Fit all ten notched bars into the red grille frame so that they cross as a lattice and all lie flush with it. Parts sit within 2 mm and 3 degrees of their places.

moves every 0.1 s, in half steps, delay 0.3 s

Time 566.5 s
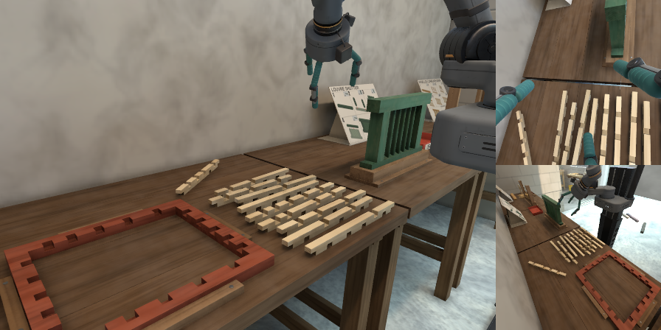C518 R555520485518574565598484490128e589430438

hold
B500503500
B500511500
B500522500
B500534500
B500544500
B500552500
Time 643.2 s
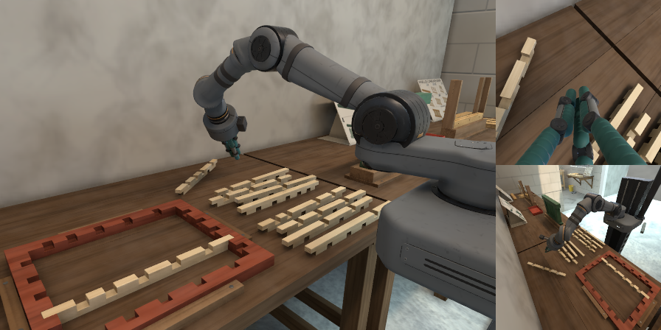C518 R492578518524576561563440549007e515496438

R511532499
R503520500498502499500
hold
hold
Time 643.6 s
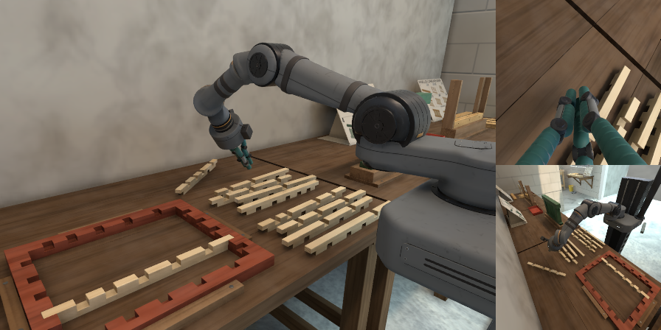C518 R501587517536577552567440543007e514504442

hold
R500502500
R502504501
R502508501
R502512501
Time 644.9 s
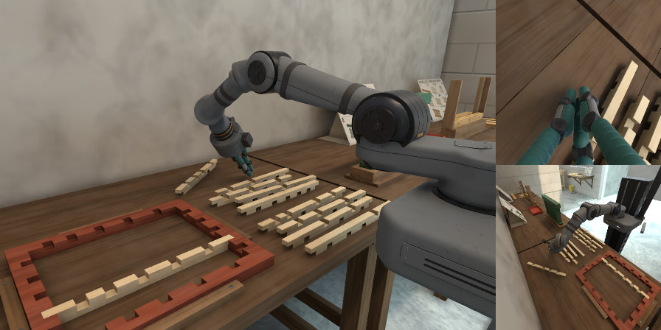C518 R501592517536577552567440543007e514508443

hold
hold
hold
hold
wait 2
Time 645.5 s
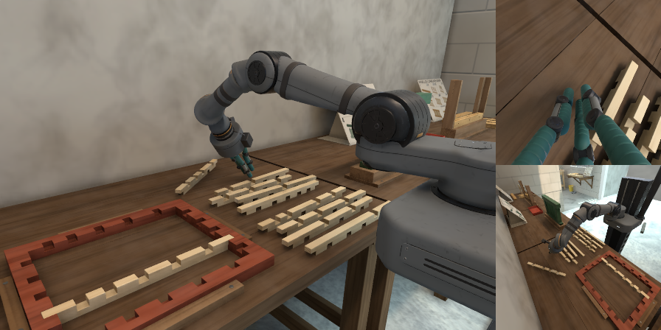C518 R501592517536577552567440543018e514508443

hold
R500488500
R500476500
R500462500
R501454498
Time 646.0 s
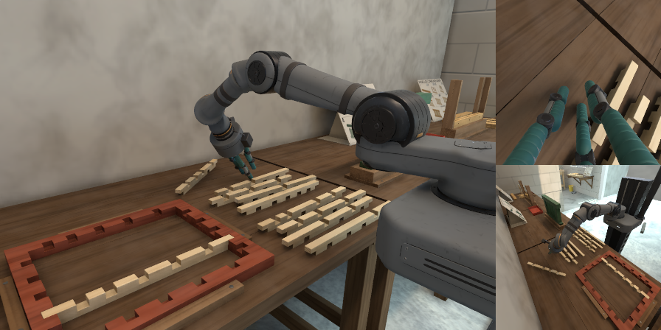C518 R501592517536577552567440543031e514508443

R498456499498494499500
R498464499500488497500
R497470497498478496500
R494476495498466496500
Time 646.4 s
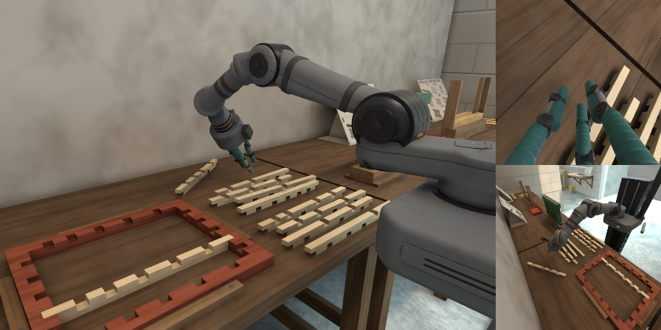C518 R501584517535577553567440543031e515503442

R491480495498452493500
R488486492499442492500
R485492493501434490500
R484496491501428490500
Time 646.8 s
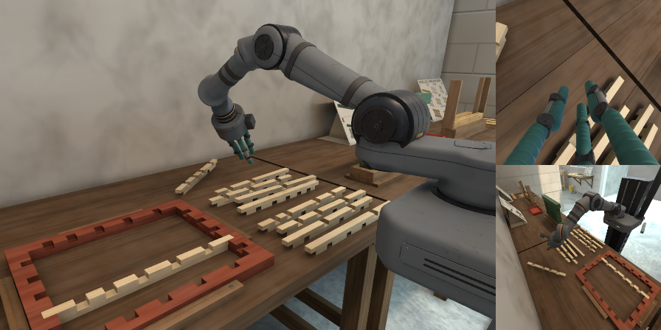C518 R500578517528577557557439554031e518493439

R485500490501430490500
R486502488502436491500
R483502489502440491500e545474518
R485500490502442494500
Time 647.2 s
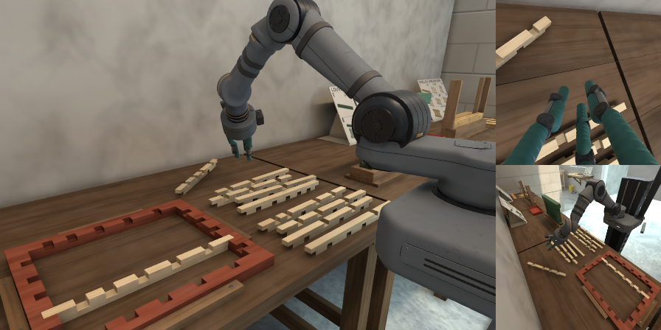C518 R497575515504575566521435573031e526480435

R488500492502444494500
R487500491504442495500
R481498492505436497500
R484498491505438497500
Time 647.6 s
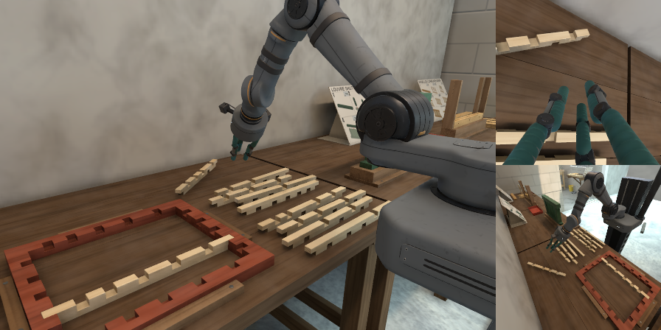C518 R494576512479574564482433572031e535475438

R490498494504450498500
R488498492503460500500
R485496493503464500500
R487496494504464501500
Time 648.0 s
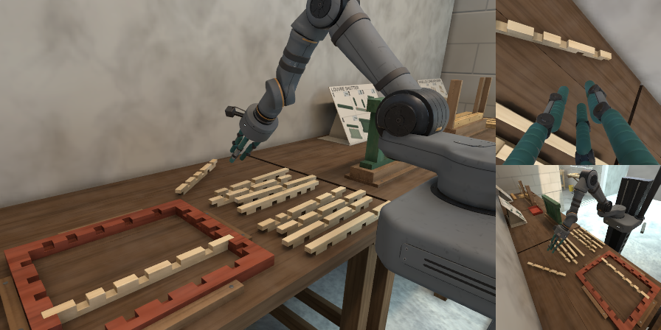C518 R492576510457574553451432555031e548474446

R488498492504462501500
R488500490504458501500
R486500488504454501500e500502531
R488502487507450501500e498506533
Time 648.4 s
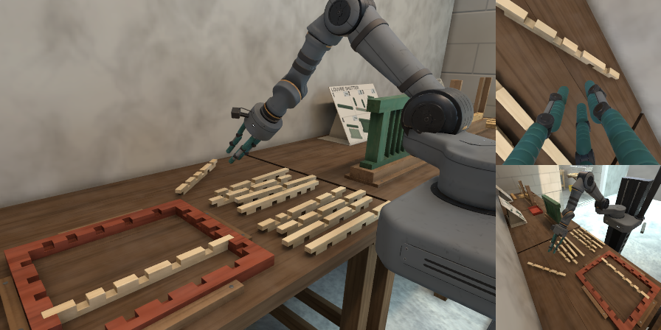C518 R490576509446573542436432537031e558477450

R485500484510438501500
R485500484510428501500
R489504485510424501500
R489506485512424502500
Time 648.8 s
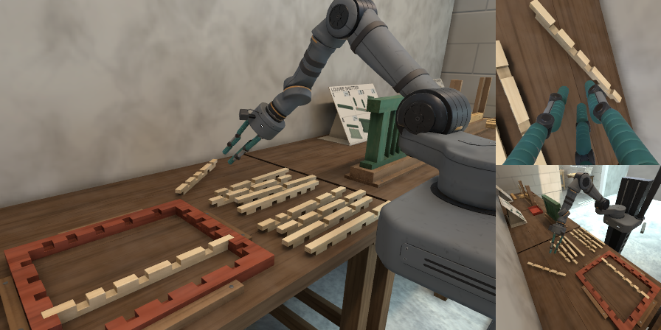C518 R488576507435572526428431512031e560478456

R490510487510430503500
R493514489509438505500
R495518490506450505500
R495520493506462505500
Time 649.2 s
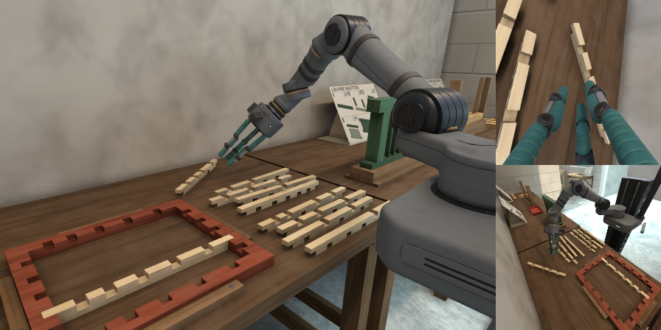C518 R485576503430571494434432467031e560489466

R494522495505476504500
R497520497502488504500
R498516499500494503500
R499512502
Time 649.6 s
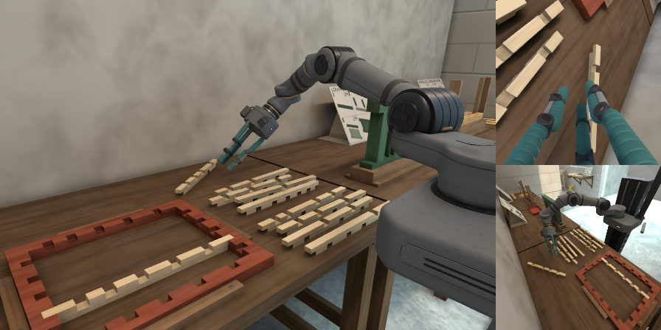C518 R484580501435570471454433442031e557506474

hold
hold
hold
hold
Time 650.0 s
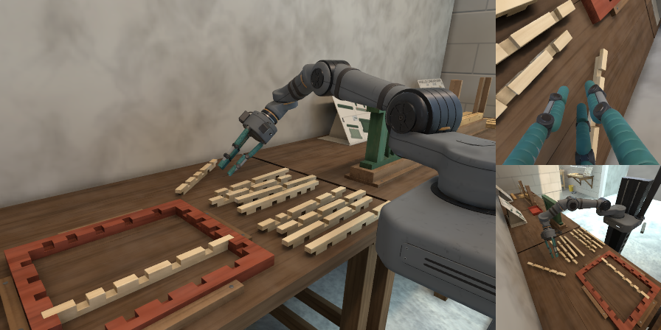C518 R483583501436569467459433439031e556513475

R499486502498506499500
R496472505497512497500
R494466508494524498500
R491472511490534497500
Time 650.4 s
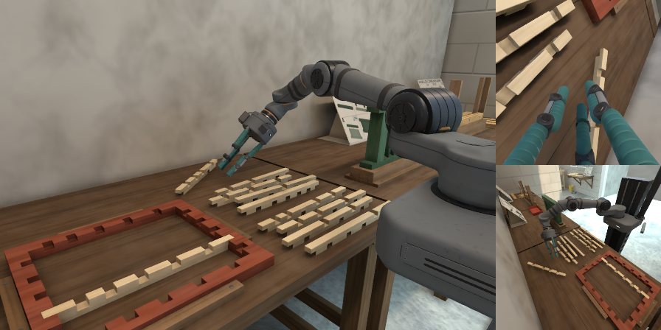C518 R483583501436569468458433439031e556513475

R487480515485546495500
R482486518481558494500
R479492522480566496500
R478496523479572497500
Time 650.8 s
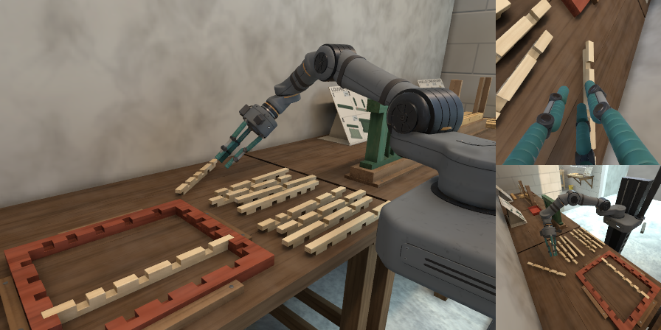C518 R482577503431569477446430453031e557503473

R481498526476574501500
R481500526475574502500
R481500526476574503500e477474465
R481500526479574506500
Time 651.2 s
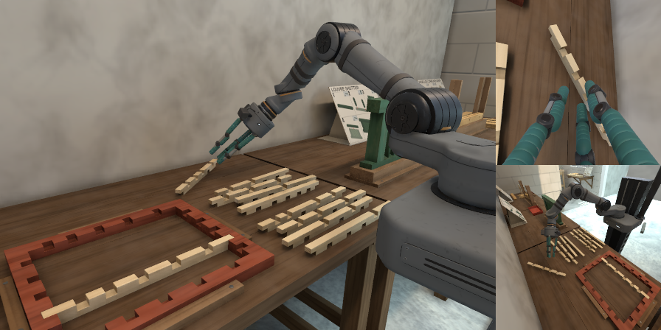C518 R477576508427569502431427497031e556491466

R485498527481570507500
R485500524482566509500
R483500520485558508500
R489500517488550508500
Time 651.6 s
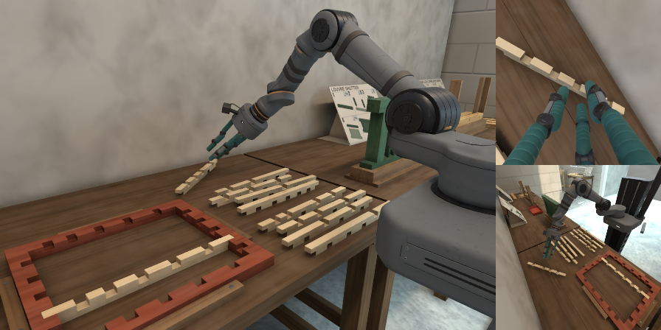C518 R474576513433568529446429545031e551485459

R487498518491546511500
R487498518491546511500
R487498518492546509500
R490498518495544509500
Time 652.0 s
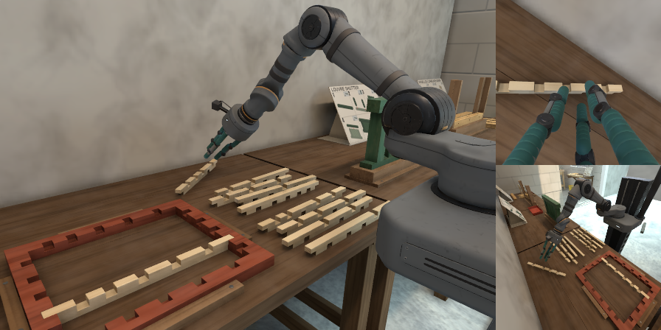C518 R471576517444569546475433570031e544484453

R494500516495544509500e442518454
R495500515498538509500e452526454
R497500513499530507500e465524465
R498502509500526506500e473518479
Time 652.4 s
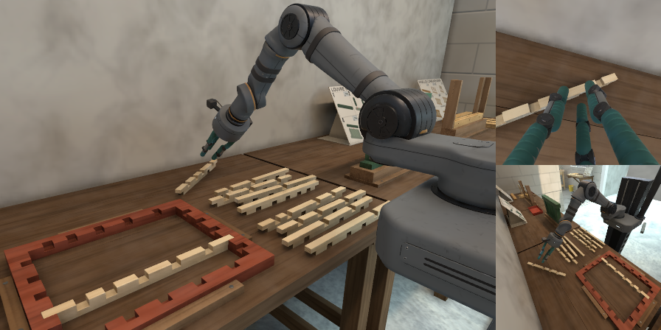C518 R469576519456569557505438579031e532484446

R499502510500526506500
R498506512498528506500
R495508512496532507500
R495512509495534509500
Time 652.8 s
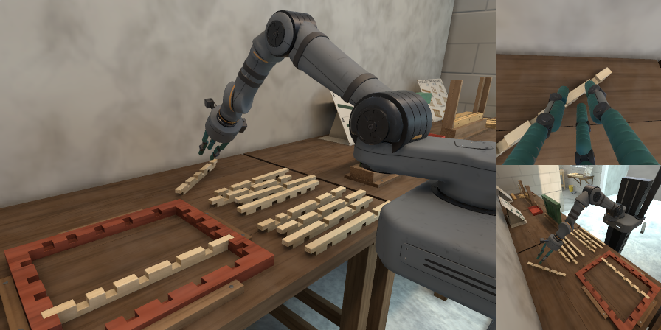C518 R467577521464568563525442577031e524488440

R495514506498528509500
R497516503499518504500
R499514502500508503500
R499512502
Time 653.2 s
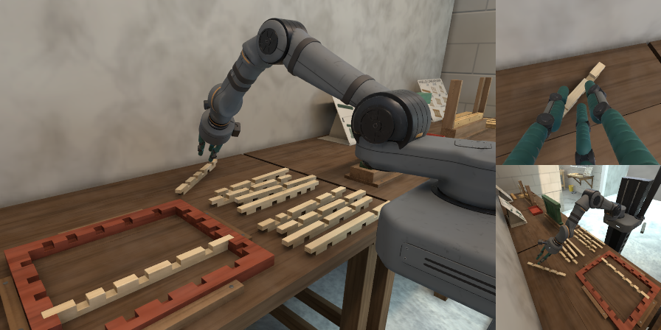C518 R466579523475569568545446571031e520492440

R500508500
hold
hold
hold
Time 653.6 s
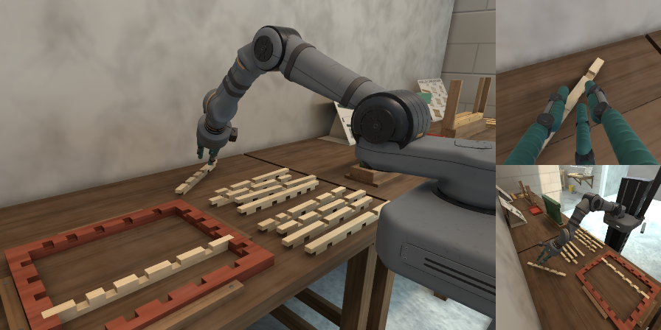C518 R466582524478568570550447568031e517496440

R491512498500498500500
R484524494500494500500
R487528494
R496526499
R500520500
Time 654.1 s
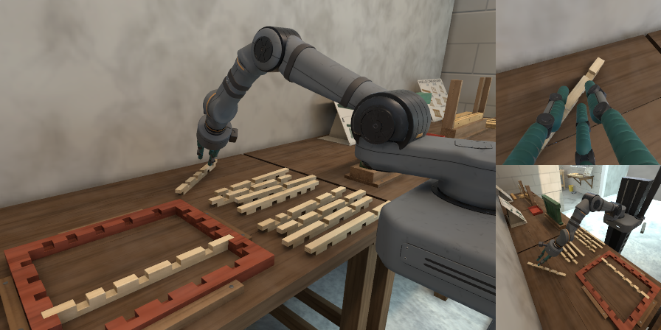C518 R466583523477568570550447568031e517497440

R500516500
R500510500
R500506500500500500497
R500504500
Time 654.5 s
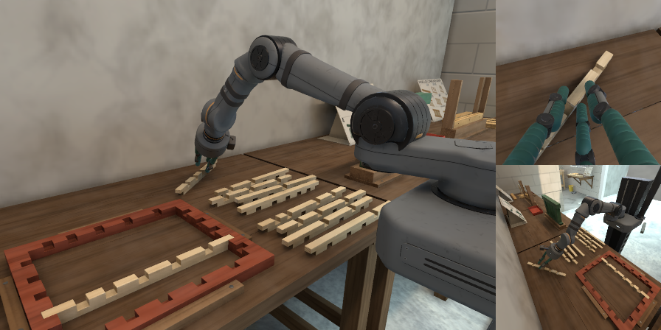C518 R464588523476568569548447570031e515501440

hold
R500504500
R500504500500500500494
hold
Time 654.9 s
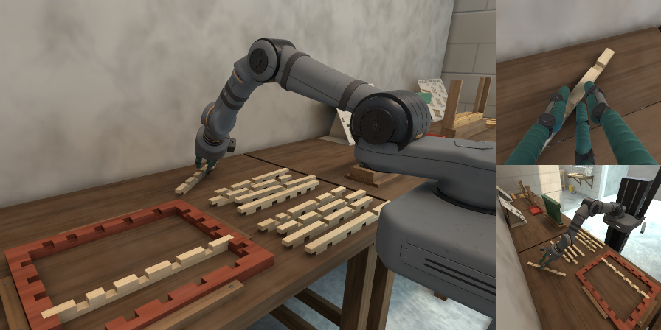C518 R464590523476568569548447570028e515502440

hold
hold
hold
hold
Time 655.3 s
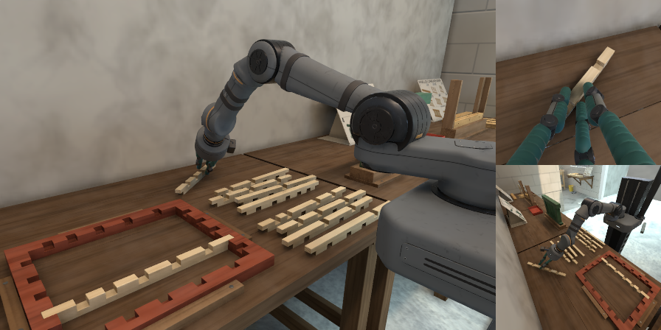C518 R464591523476568569548447569024e515502440

R500490500500500500486
R500478500
R500462500
R503454500
R510456501500504497500
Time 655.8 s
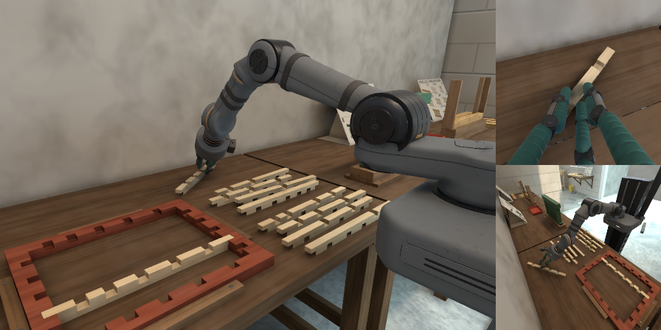C518 R464590523476568569548447570022e515502440

R517466499500508494500
R534474494498518490500
R552480492496526486500
R573486488494536482500
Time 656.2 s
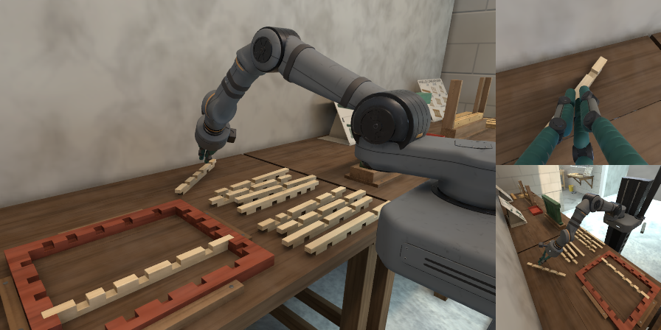C518 R465581523477568569549446569009e517496439

R588492486493542478500
R595504484488546477500
R595516484484546479500
R583526486486540483500
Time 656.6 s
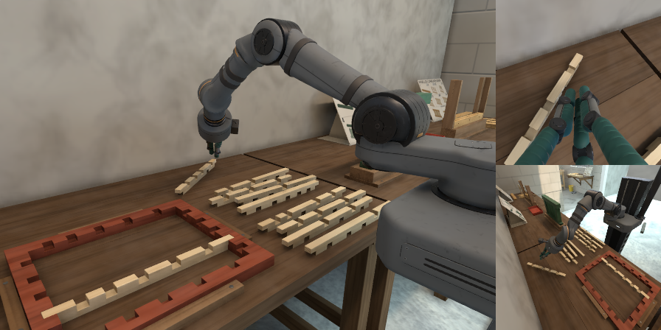C518 R475576521496571570555443561009e516492437

R567534489488532487500
R546540492491522492500
R528540498495514496500
R514532499
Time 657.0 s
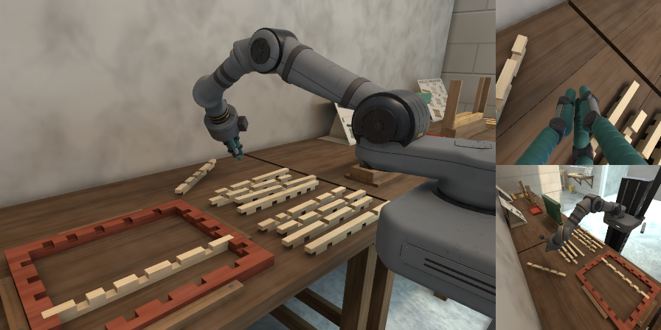C518 R494579518527576559564440548009e515498439

R506520500
R500508500
hold
R500500500498500499500
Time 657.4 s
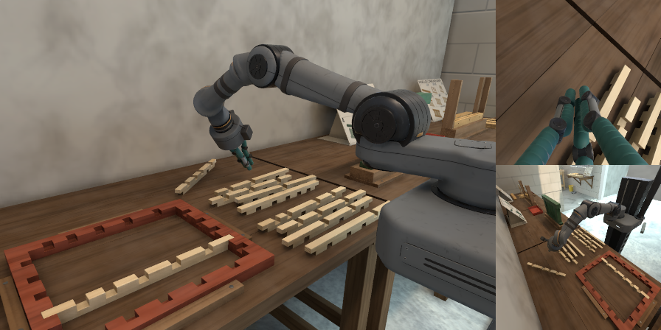C518 R501587517536577552567440543009e514505442

R500500500
hold
hold
hold
